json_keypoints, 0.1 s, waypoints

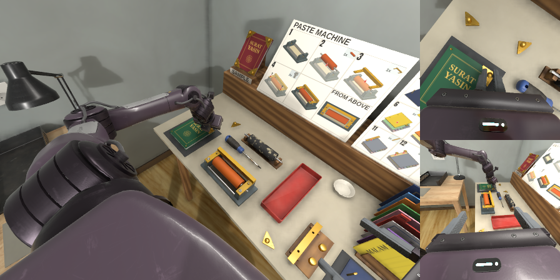R 344 -72 264, 25 91 -33, 97 -21 15, 110. L 544 472 41, 44 19 -88, 40 -92 0, 13. Base. Camera 109 55 660, 46 45 -76, 70 -71 0
{"right": {"points": [314.2, -181.4, 303.0, 281.6, -58.3, 254.1, 407.1, -86.0, 273.4]}, "left": {"points": [491.4, 449.5, 146.5, 550.7, 457.1, 41.1, 537.4, 487.2, 41.0]}, "base": [0.0, 0.0, 0.000]}

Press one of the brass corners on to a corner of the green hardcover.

{"right": {"points": [314.1, -182.0, 302.6, 281.5, -58.8, 253.8, 407.0, -86.5, 273.2]}, "left": {"points": [491.7, 449.4, 146.7, 548.3, 463.1, 41.3, 540.1, 481.7, 41.2]}, "base": [0.6, 0.1, 0.001]}
